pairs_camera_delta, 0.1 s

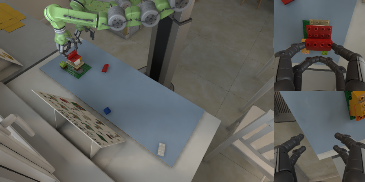R -364 -371 1250, -5 59 81, -85 40 -35, 76, tips 18 -46 147, 18 46 147, -18 46 147, -18 -46 147. L -416 -236 1068, -4 58 81, -55 67 -51, 56, tips 18 34 146, 18 -38 146, -18 -6 140, -18 4 139. Base. Camera 919, 6 -58 -81

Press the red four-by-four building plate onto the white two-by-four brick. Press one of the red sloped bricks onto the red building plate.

R: position x=+0 y=+0 z=+0 grip=+1 thumb thumb_x=+0 thumb_y=+0 thumb_z=+0 index index_x=+0 index_y=+0 index_z=+0 middle middle_x=+0 middle_y=+0 middle_z=+0 ring ring_x=+0 ring_y=+0 ring_z=+0 | L: position x=+0 y=+1 z=+1 rotation rx=+0.0 ry=+0.0 rz=+0.0 grip=-14 thumb thumb_x=+1 thumb_y=-37 thumb_z=-14 index index_x=-3 index_y=+52 index_z=-22 middle middle_x=+0 middle_y=+19 middle_z=-11 ring ring_x=+0 ring_y=-18 ring_z=-11 | base forward=+0 left=+0 turn_left=+0.0
